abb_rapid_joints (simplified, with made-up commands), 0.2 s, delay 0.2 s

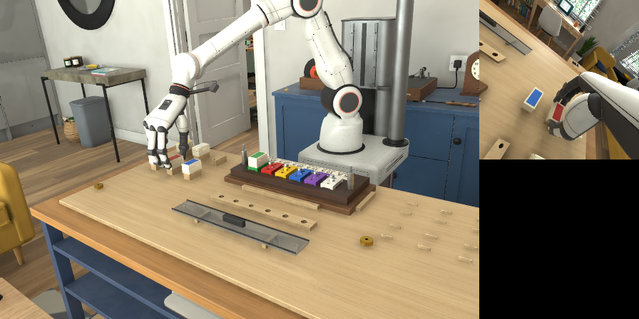R joints 40 16 103 27 44 -78, 588 -306 900, -1 0 -100, 100 1 -1, 50, tips 21 29 177, 34 101 179, 9 101 179, -14 57 94, -30 56 84. Torso joints 407. Base. Camera 1372 619 1358, -71 -60 -37, -62 78 -7
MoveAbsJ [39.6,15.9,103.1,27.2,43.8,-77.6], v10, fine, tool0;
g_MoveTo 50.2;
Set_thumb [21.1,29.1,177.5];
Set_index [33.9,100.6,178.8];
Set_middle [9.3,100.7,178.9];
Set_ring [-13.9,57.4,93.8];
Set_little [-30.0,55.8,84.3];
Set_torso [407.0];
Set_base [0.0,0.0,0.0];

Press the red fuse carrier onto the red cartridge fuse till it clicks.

g_MoveTo 33.4;
Set_thumb [24.0,61.7,168.1];
Set_index [32.0,84.4,174.3];
Set_middle [8.1,85.5,172.4];
Set_ring [-13.9,57.4,89.8];
Set_little [-29.1,55.8,80.3];
